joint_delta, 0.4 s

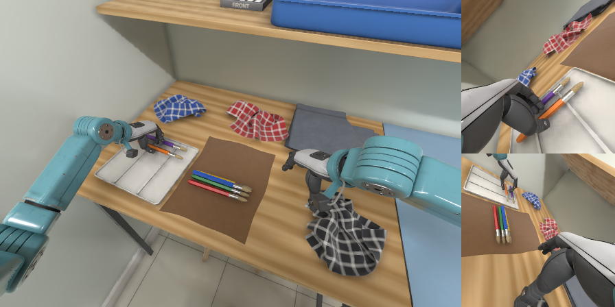R joints 64 44 -67 128 42 -78 49, 450 -110 902, 0 0 -100, 88 47 0, 96, tips 15 -12 123, 21 106 124, 4 106 125. L joints 32 34 -11 86 44 -58 -11, 599 337 810, 15 -3 -99, -95 28 -15, 21, tips 15 -29 124, 21 -65 125, 4 -65 126. Torso joints 272. Base. Head 9 49. Camera 160 12 1323, 65 10 -75, 15 -99 0

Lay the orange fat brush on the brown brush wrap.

Rt500500500i500500500m500500500 L497496498490499511494501t500500500i500500500m500500500 B500500500
